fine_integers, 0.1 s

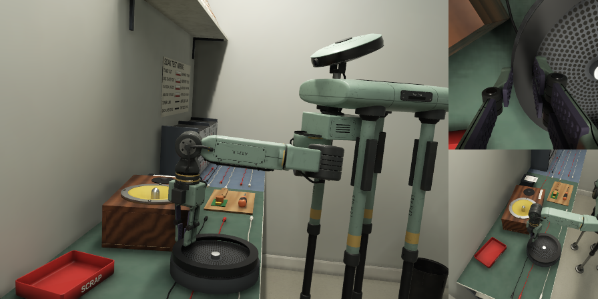R 713 275 74, 0 0 -100, -73 68 0, 23. Base. Camera 865 1229 462, -25 -96 -15, -97 24 7
71324,27478,7398,-12593,28763,-40,2256,0,0,0

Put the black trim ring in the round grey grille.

71274,27462,7108,-12586,28774,-14,1400,-2,4,2
